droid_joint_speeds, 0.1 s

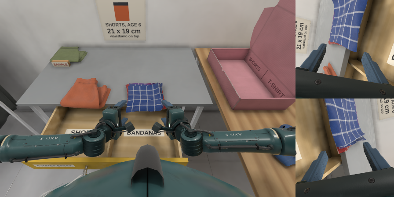R joints 52 40 -99 116 -20 -63 10, 470 -72 832, 86 27 -43, 45 2 90, 72. L joints 48 45 -94 118 -22 -59 9, 470 99 834, 86 -27 -43, -44 0 -90, 72. Torso joints 389. Base. Head 0 48. Camera 108 0 1315, 67 0 -74, 0 -100 0

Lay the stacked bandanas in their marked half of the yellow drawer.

[-0.11, -0.35, -0.05, -0.30, -0.11, -0.32, 0.10, 0.34, -0.07, -0.34, -0.08, -0.27, -0.11, -0.33, 0.05, 0.34, 0.001, 0.000, 0.000, 0.00, 0.00, 0.00]
